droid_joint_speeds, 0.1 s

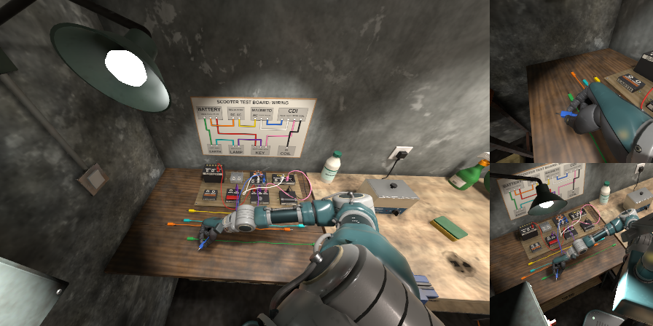R joints 15 60 -52 112 45 -24 54, 432 -106 63, -7 59 -80, 99 11 0, 0, tips 13 37 124, 16 57 125, 7 44 65, -10 42 57, -22 41 52. Torso joints 839. Base. Camera 117 -58 718, 58 -47 -66, -63 -77 0

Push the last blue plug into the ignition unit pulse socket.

[-0.12, 0.26, 0.49, 0.65, -0.63, -0.98, 0.67, 1.00, 0.000, 0.000, 0.000, 0.000, 0.000, 0.000, 0.000, 0.000, 0.000, 0.000, 0.000, 0.000, -0.004, 0.010, -0.009, 0.000, 0.000, 0.000, 0.00]
